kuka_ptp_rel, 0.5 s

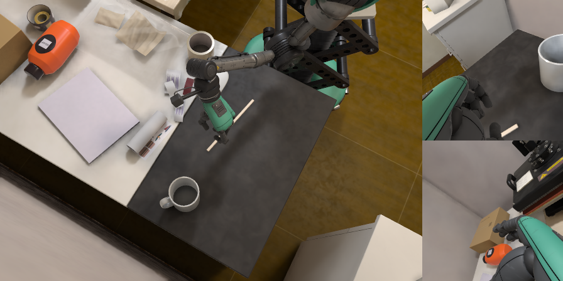R joints 18 25 -27 132 1 -46 119, 521 -27 339, 50 86 -6, 86 -51 -9, 96, tips 15 -12 123, 21 106 124, 4 106 125, -13 107 122, -28 104 102. L joints 23 1 31 110 -48 -114 88, 358 511 125, 18 13 -97, 74 -67 4, 13, tips 17 -27 106, 17 -67 108, 7 -43 74, -10 -41 64, -22 -40 58. Torso joints 228. Camera 353 864 1143, 0 -31 -95, -100 -6 1

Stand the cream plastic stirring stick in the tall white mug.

R: PTP_REL {A1 -0.11, A2 0.05, A3 0.04, A4 0.00, A5 0.00, A6 0.11, A7 0.02}
L: PTP_REL {A1 0.98, A2 -0.64, A3 2.21, A4 -14.54, A5 -0.06, A6 0.55, A7 5.03}
L: GRIP(12.3)
L: SET_thumb({thumb_x 0.0, thumb_y -1.7, thumb_z -0.1})
L: SET_index({index_x 0.0, index_y 1.1, index_z 0.1})
L: SET_ring({ring_x 0.0, ring_y 0.0, ring_z 1.3})
L: SET_little({little_x 0.8, little_y 1.0, little_z 0.9})
